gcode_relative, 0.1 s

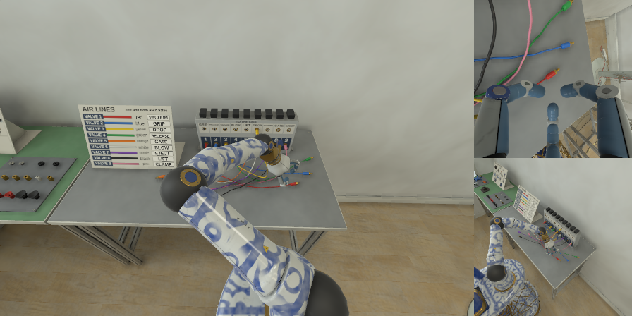R 516 -65 938, 14 -53 -84, -74 -62 27, 27, tips 0 -22 133, 19 11 133, -19 11 133. Base. Head 0 48. Camera 19 151 1595, 67 0 -74, 0 -100 0

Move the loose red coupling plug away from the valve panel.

G91 G1 X-0.2 Y-0.1 Z-7.0 A0.0 B0.0 C0.0 S27.3
